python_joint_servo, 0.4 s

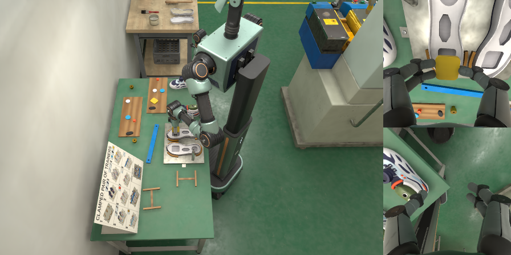R joints 1 0 109 0 -110 91, 411 -239 1002, 0 0 -100, -1 -100 0, 77, tips 0 -48 145, 12 47 146, -12 46 147. L joints -47 19 129 13 -81 -37, 173 284 936, 0 0 -100, -66 75 0, 38, tips 0 28 130, 12 -27 131, -12 -27 131. Torso joints 928. Base. Camera -447 911 2323, 33 -43 -84, -77 -64 2
right.servo_j([0.015, 0.004, 1.903, 0.001, -1.920, 1.582])
right.gripper.move(0.077)
right.move_thumb(0.000, -0.048, 0.145)
right.move_index(0.012, 0.047, 0.146)
right.move_middle(-0.012, 0.046, 0.147)
left.servo_j([-0.815, 0.328, 2.255, 0.226, -1.415, -0.640])
left.gripper.move(0.038)
left.move_thumb(0.000, 0.028, 0.130)
left.move_index(0.012, -0.027, 0.131)
left.move_middle(-0.012, -0.027, 0.131)
torso.move(0.928)
base.move(0.000, 0.000, 0.000)

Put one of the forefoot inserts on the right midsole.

right.move_middle(-0.012, 0.047, 0.147)
left.servo_j([-0.805, 0.312, 2.233, 0.219, -1.408, -0.657])
left.gripper.move(0.024)
left.move_thumb(0.000, 0.026, 0.129)
left.move_index(0.012, -0.025, 0.130)
left.move_middle(-0.012, -0.025, 0.130)
